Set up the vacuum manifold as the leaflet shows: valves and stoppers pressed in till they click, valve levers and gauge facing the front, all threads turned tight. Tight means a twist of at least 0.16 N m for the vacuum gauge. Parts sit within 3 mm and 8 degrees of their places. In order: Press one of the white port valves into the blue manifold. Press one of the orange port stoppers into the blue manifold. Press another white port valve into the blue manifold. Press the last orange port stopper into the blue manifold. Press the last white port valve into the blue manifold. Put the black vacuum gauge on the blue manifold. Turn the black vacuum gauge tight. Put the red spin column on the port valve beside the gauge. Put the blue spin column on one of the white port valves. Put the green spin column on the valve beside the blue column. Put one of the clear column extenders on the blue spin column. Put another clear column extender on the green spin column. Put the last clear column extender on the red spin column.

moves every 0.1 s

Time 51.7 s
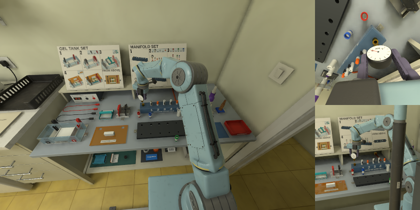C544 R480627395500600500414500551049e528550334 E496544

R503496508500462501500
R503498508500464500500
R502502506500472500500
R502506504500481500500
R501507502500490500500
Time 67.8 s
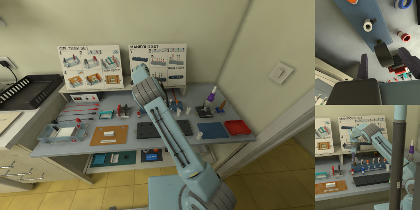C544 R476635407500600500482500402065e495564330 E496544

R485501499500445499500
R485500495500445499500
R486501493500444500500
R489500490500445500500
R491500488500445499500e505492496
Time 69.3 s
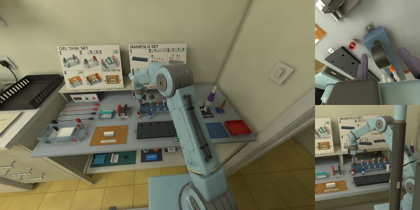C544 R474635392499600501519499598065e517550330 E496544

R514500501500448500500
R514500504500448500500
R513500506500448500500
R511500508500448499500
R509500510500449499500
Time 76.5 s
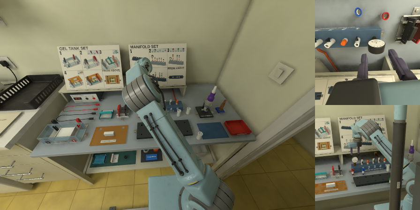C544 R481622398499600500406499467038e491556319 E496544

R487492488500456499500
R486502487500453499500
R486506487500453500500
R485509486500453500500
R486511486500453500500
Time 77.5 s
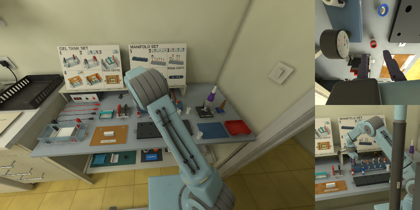C544 R468636385500600501530501405034e496550316 E496544

R498521499
R500511500
R501507500
R500503499
R500501500
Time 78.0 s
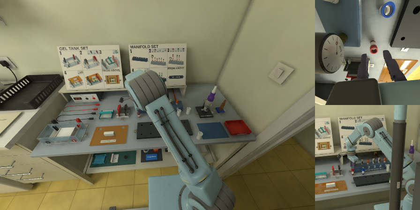C544 R467643384500600501534501406034e495553318 E496544

hold
hold
hold
R499509498500500500494
R498518496
R499519496
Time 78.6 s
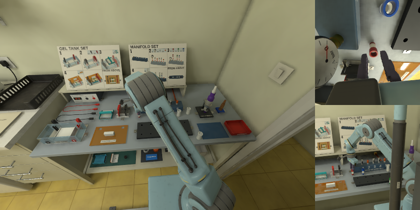C544 R467648384500600501534501406028e494554319 E496544

R501513498
R501509499
R500505498
R500502499
hold
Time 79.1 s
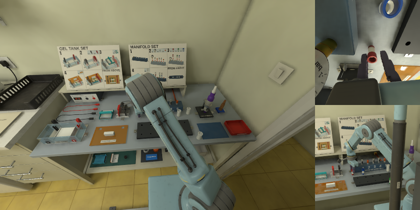C544 R467651383500600501534501406028e493555320 E496544

R500500500500500500472
hold
hold
hold
hold
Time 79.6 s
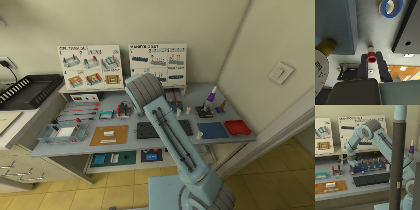C544 R467651383500600501534501406019e493555319 E496544

hold
hold
hold
R501487500
R501472500
R500458500
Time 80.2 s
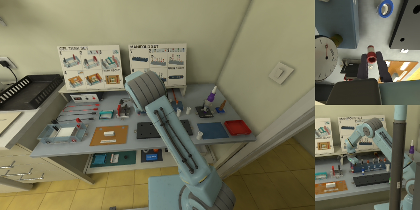C544 R467643383500600501534501406018e494553318 E496544

R500452501499497500500
R505453504499486500500
R511460509500474500500
R514473511500467500500
R515483511500464500500
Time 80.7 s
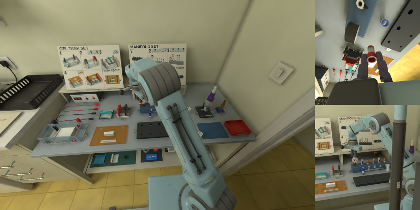C544 R471623386499600501563501423018e504545316 E496544

R515490512500462500500
R515493512500461500500
R515495512500461500500
R515495512500462500500
R515495511500462500500
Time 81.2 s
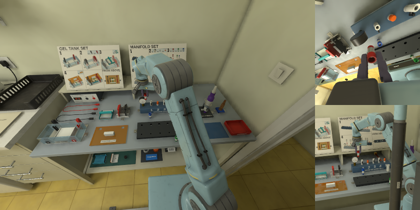C544 R480619393499600500600501491018e513545321 E496544

R515496511500462500500
R515500512500463500500
R514505511500466500500
R510512507500475500500
R505515504500486500500
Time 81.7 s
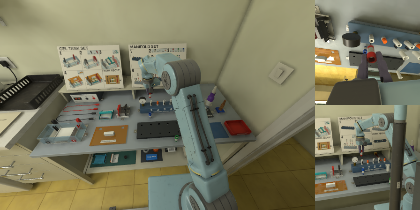C544 R487621398499600499588501547018e520546327 E496544

R502513502500494500500
R500508500500498500500
hold
R500502500
hold
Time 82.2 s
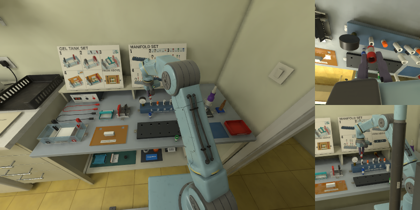C544 R487624399499600499586501550018e520548329 E496544

hold
hold
R502505499
R504511499
R503512499
R501510500
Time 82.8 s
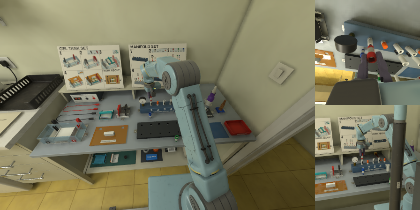C544 R488627398499600499587501550018e521548329 E496544

R500508500
R500507500
hold
R500500500
hold
hold
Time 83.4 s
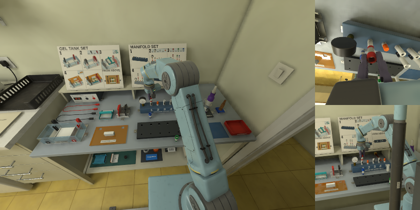C544 R488631398499600499587501550018e520549330 E496544

R500500499500500500510
R499500499
hold
R499498500
R499489499
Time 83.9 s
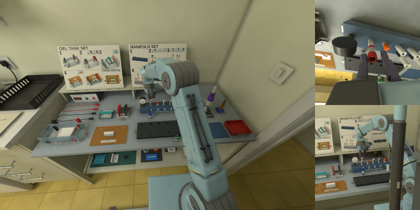C544 R488630398499600499587501550029e520549330 E496544

R498480497500501500506
R496483485501509500500
R495495472501518499500
R494510464500523499500
R494523465500524500500
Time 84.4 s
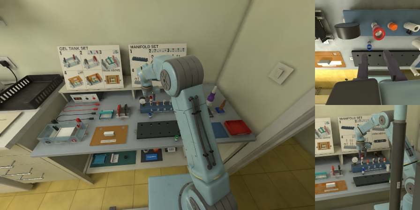C544 R485628386500600500597500525035e519542321 E496544

R495531472500519500500
R497533482500512499500
R499528491500506499500
R500518496500502500500
R500510499
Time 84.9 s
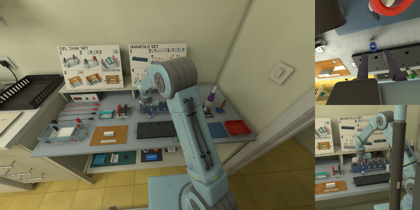C544 R484641379500600501600500509035e515542319 E496544

R500506501
R500503500
R500501500
hold
hold
hold
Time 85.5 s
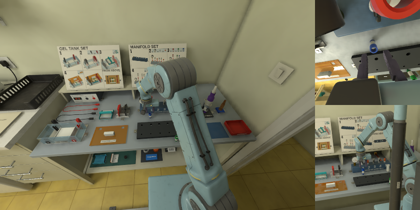C544 R484643379500600500600500509035e514543320 E496544

R502509500500500500494
R503518500
R503519500
R502514499
R502509500
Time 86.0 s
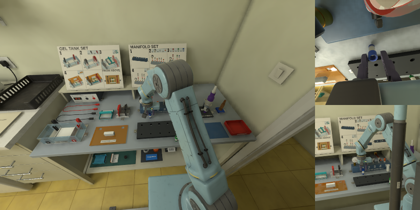C544 R486650379500600500600500509029e513546323 E496544

R501505500
R501502500
hold
hold
R500500500500500500472
hold
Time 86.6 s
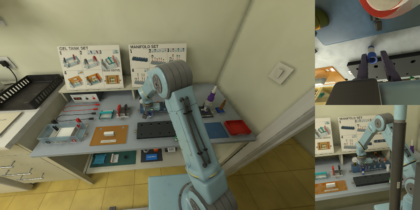C544 R486651379500600500600500509029e513546324 E496544

hold
hold
hold
hold
hold
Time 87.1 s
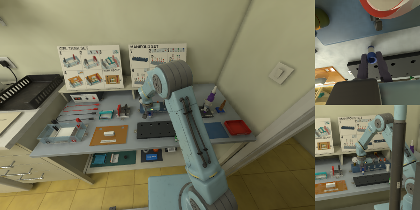C544 R486651379500600500600500509018e513546324 E496544

hold
R500488500
R501475501
R506464504
R513461508
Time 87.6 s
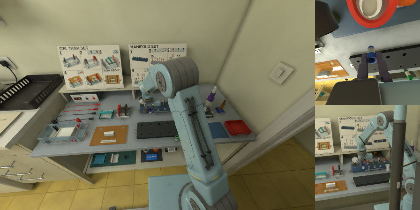C544 R488640380500600501600500509018e516542320 E496544

R524466514
R532474520
R537481524
R539484524
R540485524
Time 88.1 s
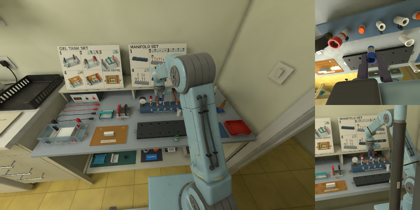C544 R506627391500600501600500509018e526539320 E496544

R539486524499501500500
R538486523
R535488521
R523497514
R512506508
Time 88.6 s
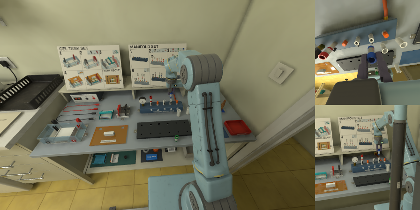C544 R523622402500600499600500508018e534542326 E496544

R505508504
R502505501
R499503499
hold
hold
hold
